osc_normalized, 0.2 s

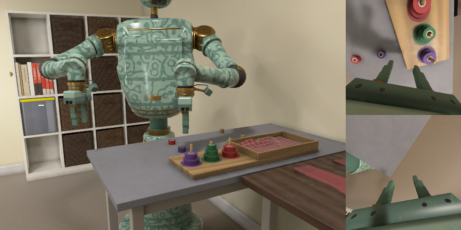R 457 -258 926, 0 -1 -100, 97 -25 0, 50. L 487 147 901, 0 -1 -100, 100 -3 0, 53. Base. Camera 1509 147 1155, -98 -4 -20, -4 100 -2

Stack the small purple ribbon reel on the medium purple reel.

[0.000, 0.000, 0.000, 0.000, 0.000, 0.000, 0.09, -0.207, -0.044, -0.025, 0.000, 0.000, 0.000, 0.03, 0.000, 0.000, 0.000]
